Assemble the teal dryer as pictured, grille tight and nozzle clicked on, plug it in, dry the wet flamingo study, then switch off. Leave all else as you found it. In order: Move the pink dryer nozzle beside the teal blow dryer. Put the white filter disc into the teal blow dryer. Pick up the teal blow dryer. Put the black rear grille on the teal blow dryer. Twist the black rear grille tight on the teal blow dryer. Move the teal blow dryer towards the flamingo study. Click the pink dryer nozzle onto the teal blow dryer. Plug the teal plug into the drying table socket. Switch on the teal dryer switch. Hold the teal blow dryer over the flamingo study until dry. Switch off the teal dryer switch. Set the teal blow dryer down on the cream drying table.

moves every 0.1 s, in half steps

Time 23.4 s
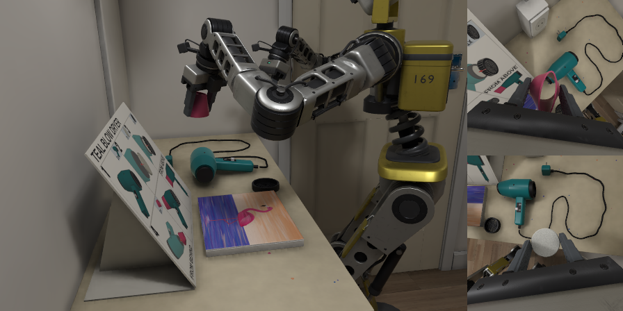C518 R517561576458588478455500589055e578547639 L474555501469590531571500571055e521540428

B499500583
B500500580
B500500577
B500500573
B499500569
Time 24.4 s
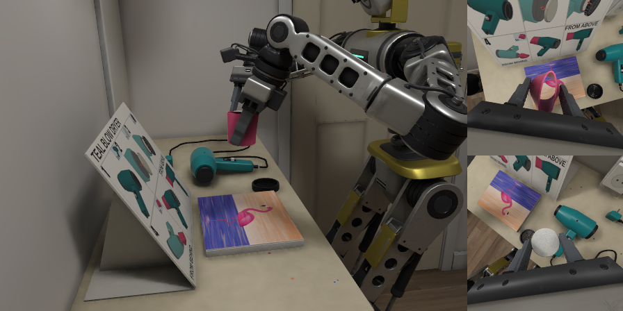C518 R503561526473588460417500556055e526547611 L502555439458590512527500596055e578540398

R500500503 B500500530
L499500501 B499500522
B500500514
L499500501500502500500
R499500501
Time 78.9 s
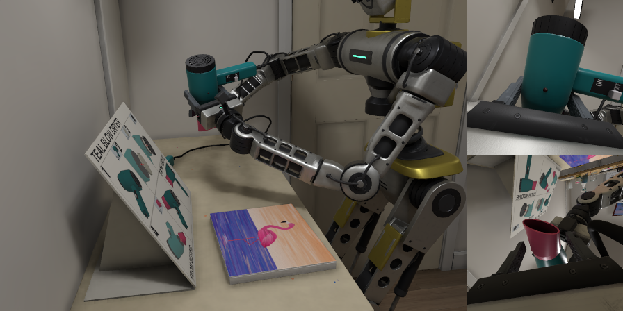C518 R477561524474492404596506473080e537542629 L475542525448453572585480549077e568588462

hold
R505500518
R513504545
R518506569e535476535
R522506580
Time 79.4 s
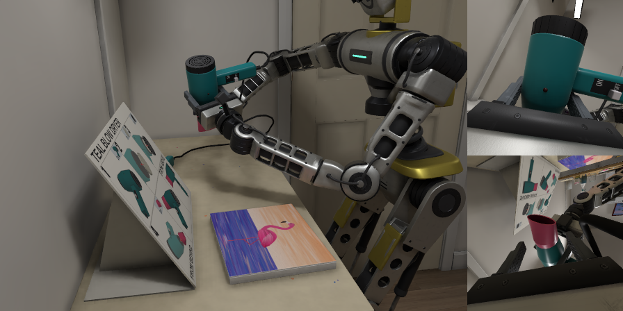C518 R480561535473493404596506473080e541539634 L475542525448454572585480549077e569588462

R516504572493502493500 L511508488494500500500
R506506549484508479500 L530524470484500499500
R493502526474512466500 L550540451474498498500
R486502512468516457500 L564550439466498499500
R483502506466518455500 L569554433462498500500
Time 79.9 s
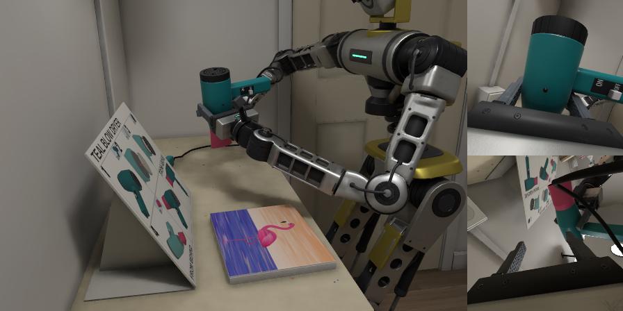C518 R480563545460482410590475465080e548539638 L486552514446470579584491553077e577588445

R483504506466520455500 L569554431462498500500
R483504506464520453500 L569556431462498500500
R483506506464518453500 L569556431463498499500
R480506506464518453500 L562552435466498499500
R482508508464520453500 L554544444470498500500
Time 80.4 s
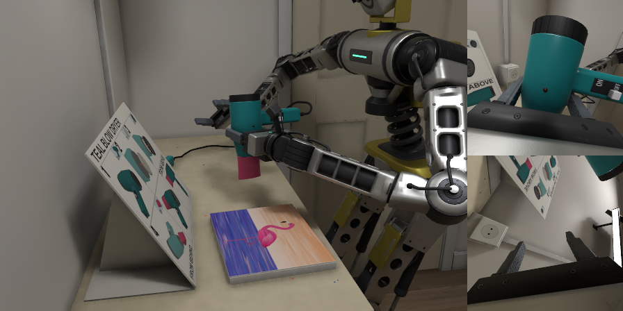C518 R475564546437477426563429468080e549544638 L504567496445498583583509555077e596579418

R482508508464520453500e500510497 L537528463480498501500
R483510509465520452500e497504497 L516512482
R483510509464518453500 L501502496499500499500
R483512509463518455500
R483514509460520455500
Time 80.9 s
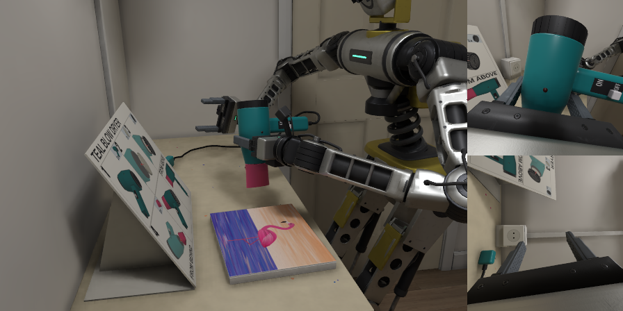C518 R470567549417487445522403490080e549546637 L507569492444504583583513555077e601576413

R483516509459520456500
R482518511459520459500
R484520512456518462500
R484522512453520465500
R482524513452520467500
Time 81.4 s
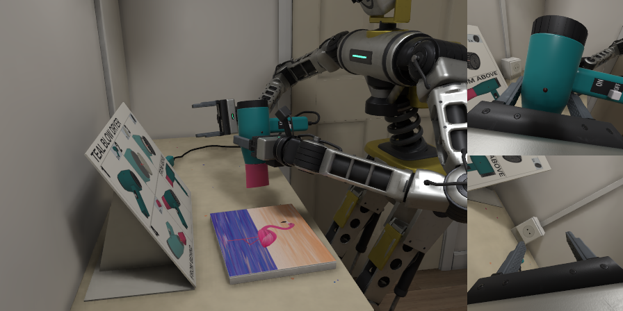C518 R466572551407500464488405530080e547550634 L507569492444504583583513555077e601576413

R482524513451522468500
R484526515451522471500
R485528513451522471500
R485526513451520471500
R485526513449520470500
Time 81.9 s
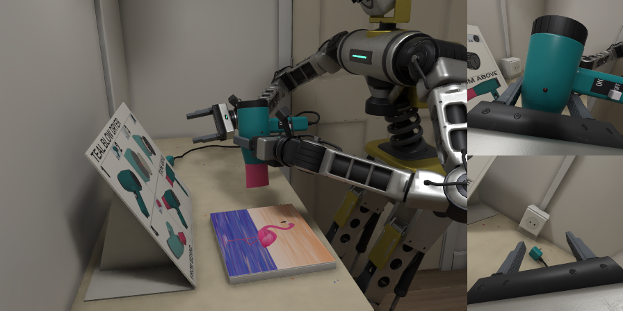C518 R461579555403514479475435572080e546556630 L507569492444504583583513555077e601576413

R485528513449522470500
R484528512452522469500e491506489
R485528511452520469500
R486526509452520472500
R489524509456520474500
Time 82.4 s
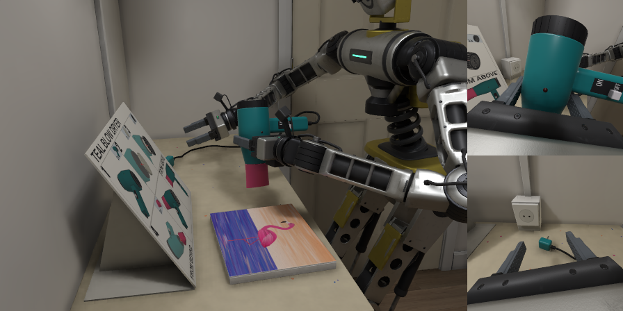C518 R457587558406533487480481596080e544558628 L507569492444504583583513555077e601576413

R492520506464516477500
R493514505474510484500
R497510503484506491500
hold
R499500501499502499500
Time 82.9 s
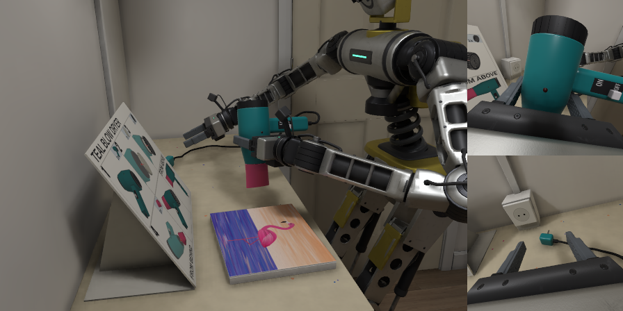C518 R456590559409540488486500599080e544559627 L507569492444504583583513555077e601576413

hold
hold
hold
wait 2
R501500496500508500500
R501500490500518500500
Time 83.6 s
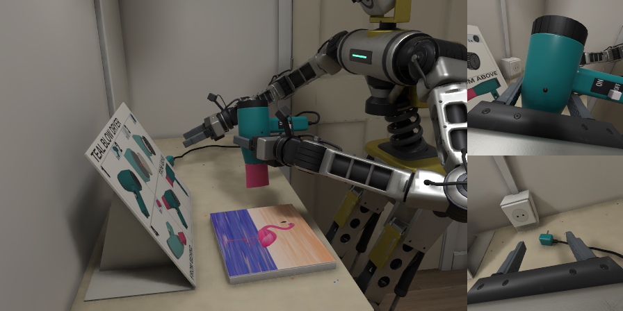C518 R456589558409541492491500600080e543560626 L507569492444504583583513555077e601576413

R501502484500524500500
R499500483500530500500
R501500482500532500500
R501500482500530500500
R501500484500526500500
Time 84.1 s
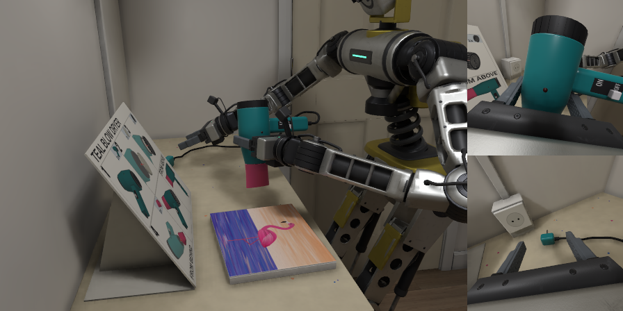C518 R456590554410541516517500599080e537568612 L507569492444504583583513555077e601576413

R502500489500520500500
R503500494500512500500
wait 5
R500500500
hold
hold
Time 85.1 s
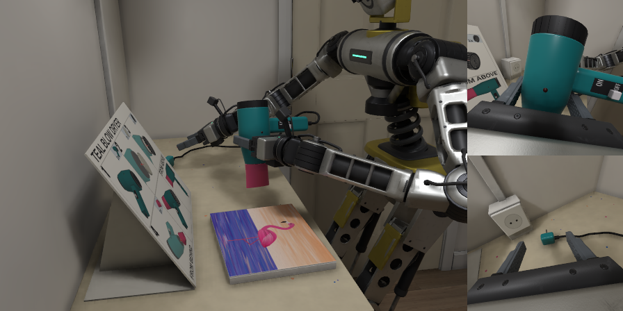C518 R456590553411541522524500597080e536570606 L507569492444504583583513555077e601576413

R480518504500500500478
R461536510
R454542512
R457538509
R464530507
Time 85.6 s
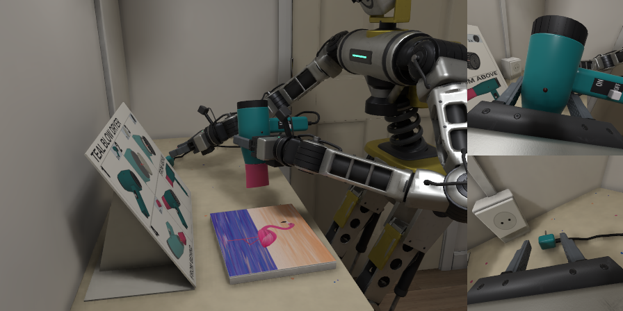C518 R447598555411541523525500597058e535571603 L507569492444504583583513555077e601576413

R471524508
R473520508
R476518505
R486512503
R496504502
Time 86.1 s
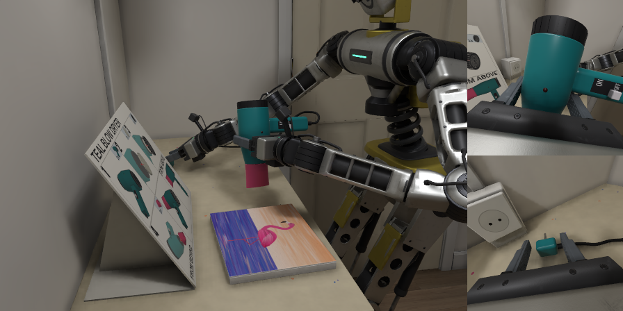C518 R440603557411541522525500597058e533571601 L507569492444504583583513555077e601576413

hold
hold
R500500500501500499460
R500500500501500499460
R500498500500500500460
R500498500499500501490
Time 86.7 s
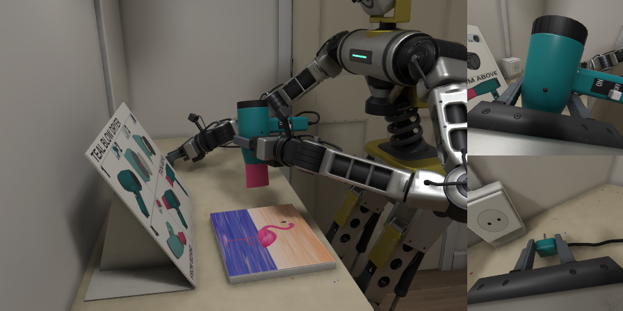C518 R440603557412541522524500597039e533571601 L507569492444504583583513555077e601576413

R500498500500500500490
R500500500500500500490
R503494500494500503500
R504484498486498506500
R507472498475496510500
R511462497464494513500
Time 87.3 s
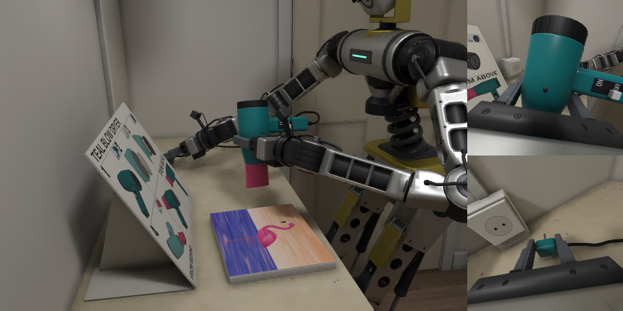C518 R441600556410540517523510597038e535571604 L507569492444504583583513555077e601576413

R513456495457494515500
R510458495454494515500
R504470490452492511500
R498486485454488506500
R492496482453486501500
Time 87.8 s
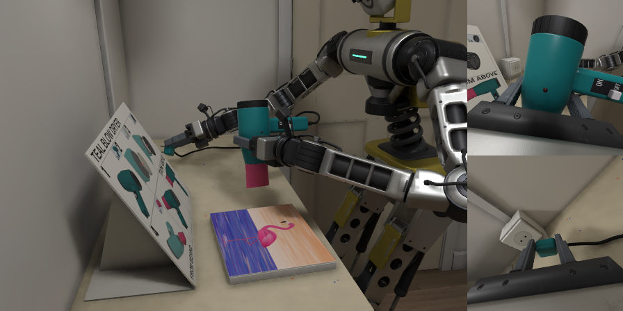C518 R443591554406533495513551585038e541571612 L507569492444504583583513555077e601576413

R491500481452486499500
R491500481452488499500
R492500479453488501500
R494500480453486501500
R494500480452486499500
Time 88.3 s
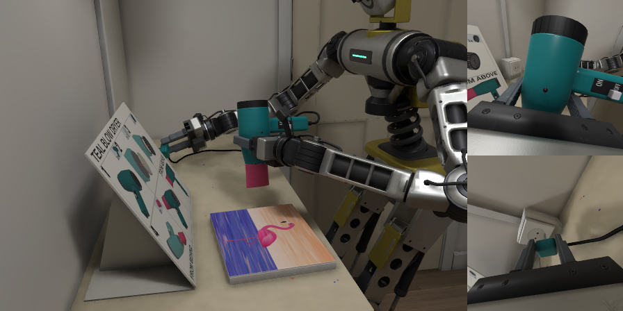C518 R440591549408525470505583556038e545574613 L507569492444504583583513555077e601576413

R492498482452486499500
R492498482452488499500
R492496482453488501500
R494496483455488502500
R494498486460490502500
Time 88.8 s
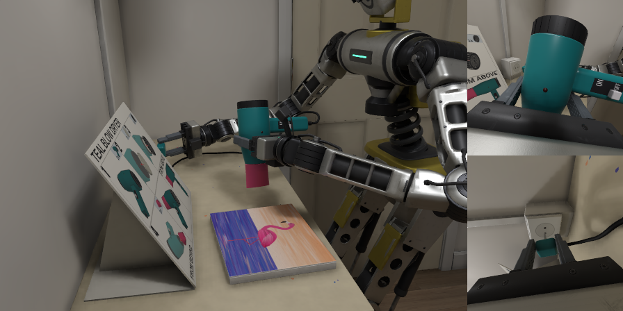C518 R438591544413508452501599516038e548581607 L507569492444504583583513555077e601576413

R495498490470492500500
R497498494482494499500
R499498499492498500500
R500498497497500500500
R501500499
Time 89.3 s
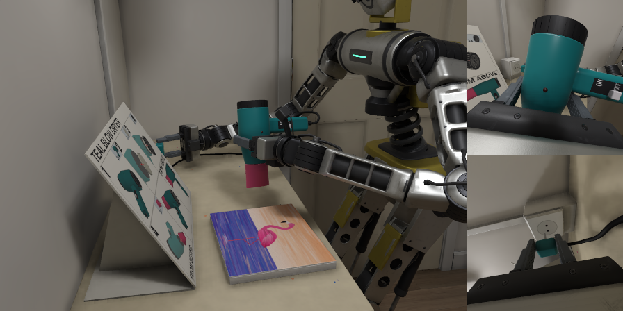C518 R437590543415500448500600500039e549583603 L507569492444504583583513555077e601576413

hold
hold
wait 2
R486506498499500501500
R474510495
R473508494
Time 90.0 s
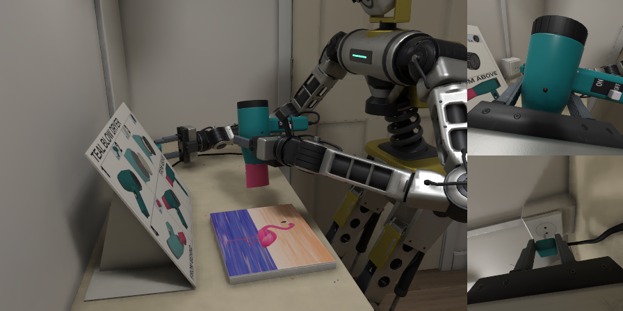C518 R435592542415500448500600500038e547582601 L507569492444504583583513555077e601576413

R479504497
R481502497
R481502497
R480500498
R479500497500502500500
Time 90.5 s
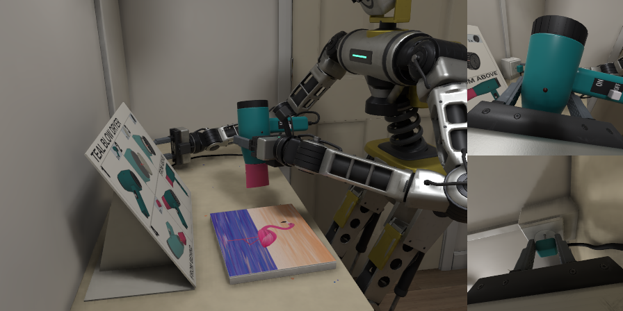C518 R430592541415500448500600500038e542581597 L507569492444504583583513555077e601576413

R477500498
R473500497500504500500
R474500495500504500500
R472500496500506500500
R472500496
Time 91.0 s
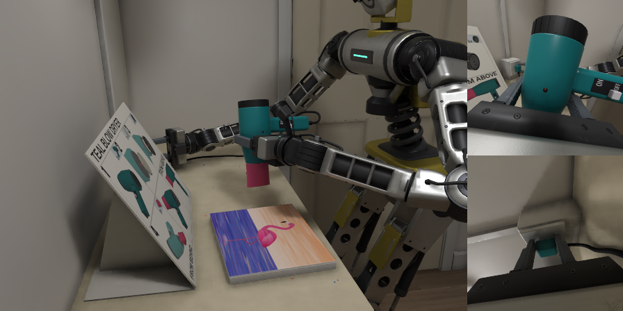C518 R426592541415499448499600500038e539579594 L507569493444504583583513555077e601576413

hold
R486500501500502500500
R493500502500500500500
R494500500
hold
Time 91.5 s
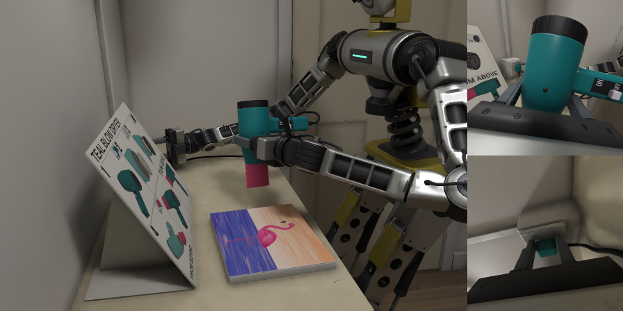C518 R426592541414500448500600500039e539579595 L507569492444504583583513555077e601576413

hold
R494500500500500500513
hold
hold
hold
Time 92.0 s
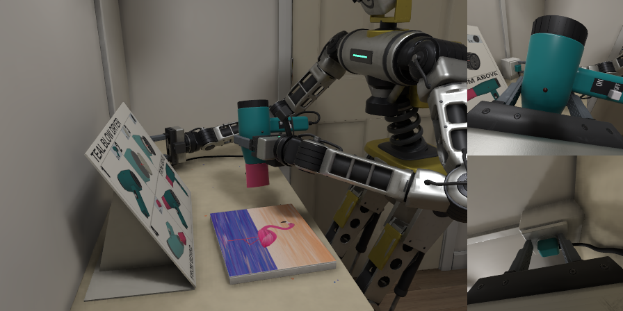C518 R426591541415499448499600499051e539579595 L507569492444504583583513555077e601576413

R499508501
R521508516
R547502529501500501500 L499498499
R568488532507498504500 L494494500493496493500
R572474522516494504500 L486494501485494484500
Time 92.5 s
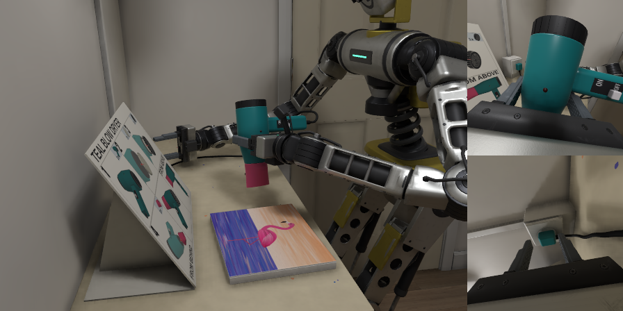C518 R437591546415501447498600503052e547582603 L506569492443509582582512556077e600574412

R566454496531488507500 L481492497479492478500
R560436471543482512500 L480488495478492477500
R556424457552478515500 L480488495478490474500
R558422458556478513500 L479490497476488473500
R559422465556478513500e454368556 L477488495476488473500
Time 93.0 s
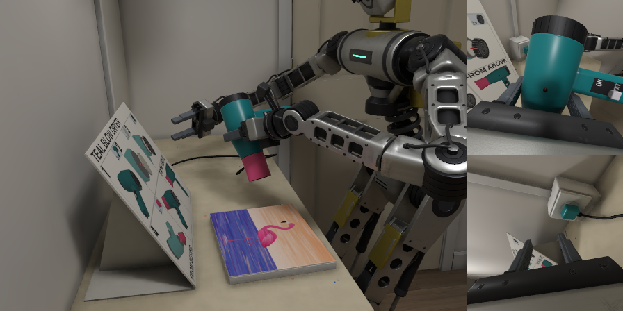C518 R453573538424517438484589543052e542559625 L500567491442540571579507561077e586560405

R561424466557478515500e466386534 L479486494476488473500
R563428460557476515500e470396518 L480488492476488473500
R566430460556476513500e471402506 L481488494476490476500
R569434460554472512500e474414498 L480486495476490476500
R572438460554470512500e472420486 L481486497476490476500
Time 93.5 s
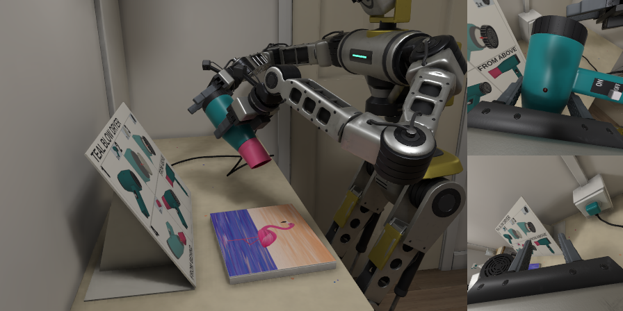C518 R470554528434541436461554575052e535533630 L495564490448568552574504568077e569554410

R575444457553468513500 L481486494478490474500
R579446456551466512500 L483486492476490473500
R582450455551466512500 L481484494475490474500
R580452457550466511500 L483484495476490476500
R573458461546468509500 L484484494476488476500
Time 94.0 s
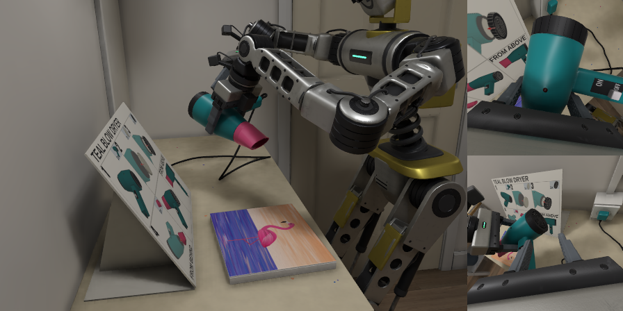C518 R491541516447563443434512574052e527514621 L490561488464588530568503573077e552543419

R566462466541470508500 L484484494476488476500
R551470474533476506500 L486484495479492478500
R536478481523484505500 L490488496485494484500
R519488491511492502500 L494492497491496492500
hold
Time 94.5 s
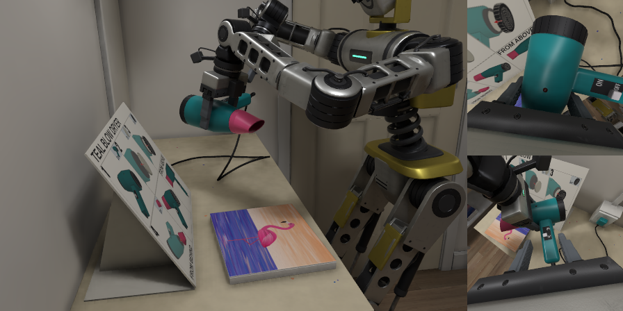C518 R501535511453573451423493563052e523503610 L487559487476596514564505577077e543534429

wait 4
R500500500
hold
hold
R493518490500500500496
R485534481
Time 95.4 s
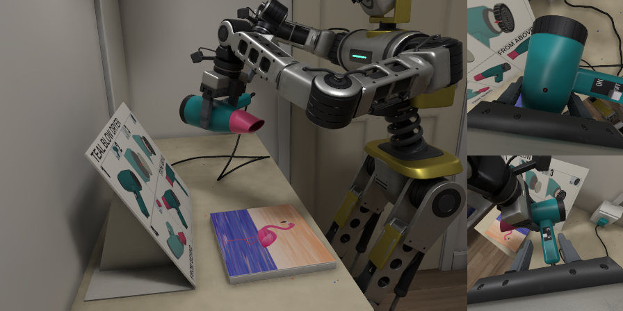C518 R500536511453573450423493563048e522503610 L487559487476596514564505577077e543534429

R482538478500500500496
R485530481
R487524485500500500496
R488520486
R493512493500500500496
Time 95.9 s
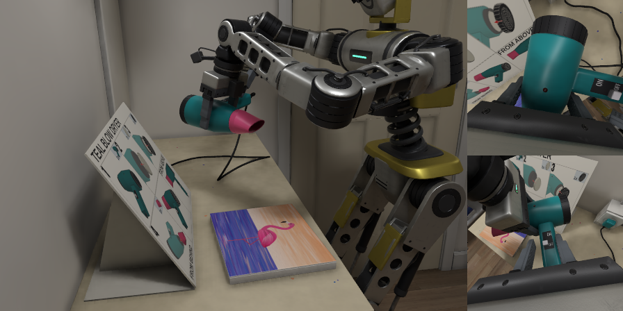C518 R496544506453573451423493563040e519507605 L487559487476596514564505577077e543534429

hold
R500500500500500500496
hold
R501500499500500500496
hold
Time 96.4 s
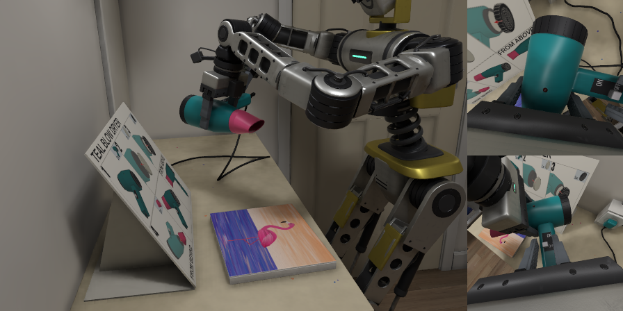C518 R496545505453573451423493563028e519507605 L487559487476596514564505577077e543534429

R501498501500500500496
hold
R500500500500500500496
hold
R500500500500500500496
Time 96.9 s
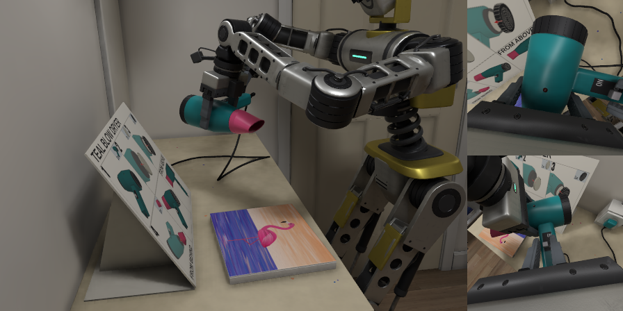C518 R496545506453573451423493563020e519507605 L487559487476596514564505577077e543534429

hold
R500500500500500500496
hold
R500500500501500501497
hold
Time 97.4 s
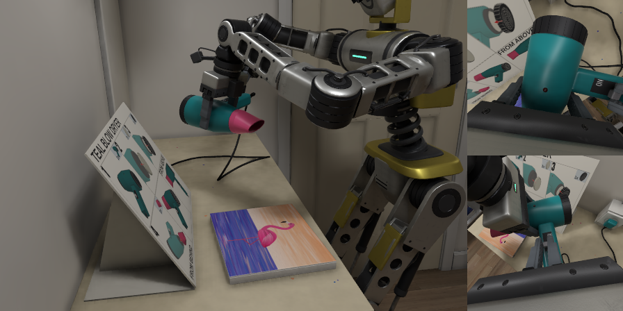C518 R496545505453573451423493563010e519507605 L487559487476596514564505577077e543534429

R501500501500500500497
hold
R500500500
R494500492
R488500486
R484502482
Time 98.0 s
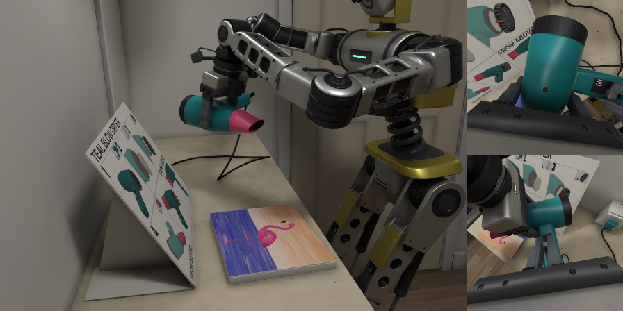C518 R495545504453573451423493563010e518507603 L487559487476596514563505577077e543534429

R485502484
hold
R497500497
hold
hold
R499500499499500501514
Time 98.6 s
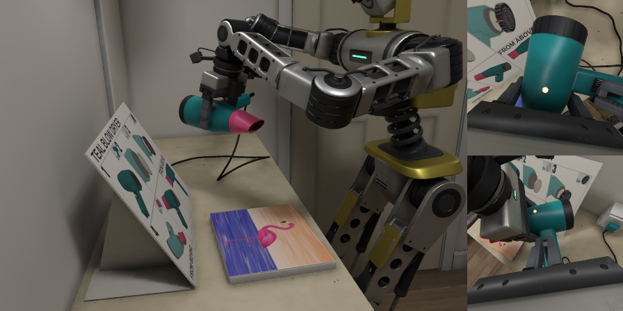C518 R493545502453573451423493563010e517508601 L487559487476596514563505577077e543534429

L503496503
hold
hold
R507490507
R519470520
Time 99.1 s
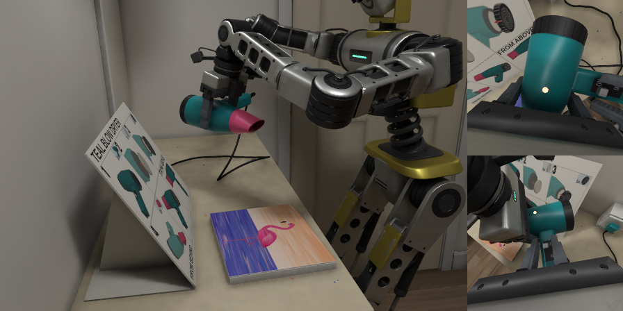C518 R493545502453573451423493563024e517507602 L487559487476596514564505577077e543534429

R532454530499498499500
R542452534494492497500e526480546
R544464529486484495500 L510498495503500506500
R546482521477474492500 L528500487511502515500
R546496512474466490500 L546502477518506522500
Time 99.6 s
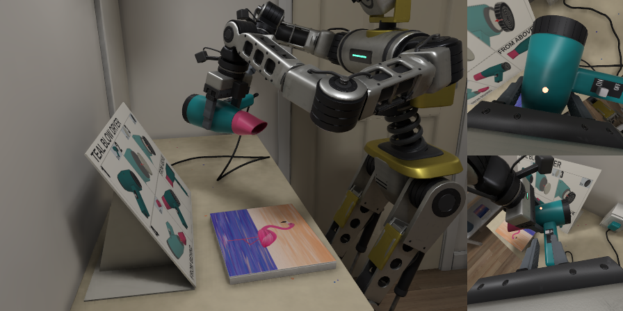C518 R504535510461569438416501554024e524507615 L489559486471594517564506577077e546536425

R544498508474466490500 L555502469522508526500
R537498507477472492500 L555498472524508527500
R529498507481478494500 L549496480525508526500
R517498505487486496500 L536492484528508523500
L522490488531508523500
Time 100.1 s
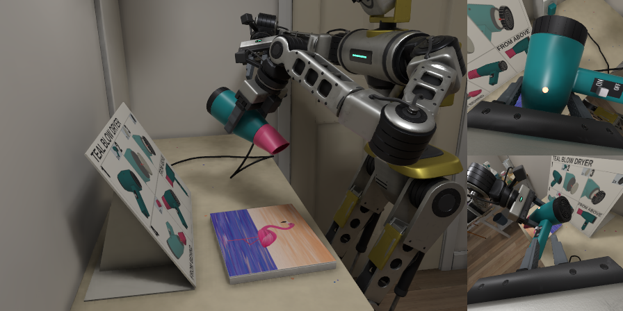C518 R512534512482557420406515532024e531516626 L502559480452579539568505573077e569545406

R503500500 L512486492532508521500
L508486494533506520500
L507484495533506520500
L507484495533506520500
L506482497533506520500
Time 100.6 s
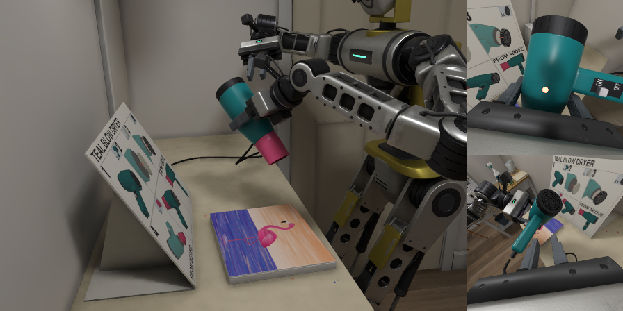C518 R512534512482557420406515532024e531517626 L505556478443553562573497569077e588549399

L507482495533506520500
L507482495533508520500
L508482494533506520500
L507480493533506520500
L507480493532506518500
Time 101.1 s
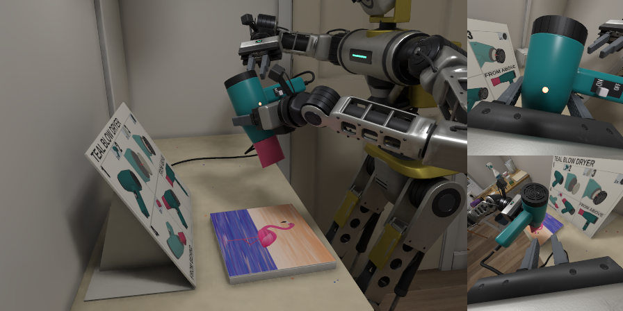C518 R512535512482557420406515532024e531517626 L507551476441521578578491562077e601553398

L510486480526506516500e532560527
L517496458515508514500e538548524
L520506440500508508500
L521512433487508499500
L521518430479508494500
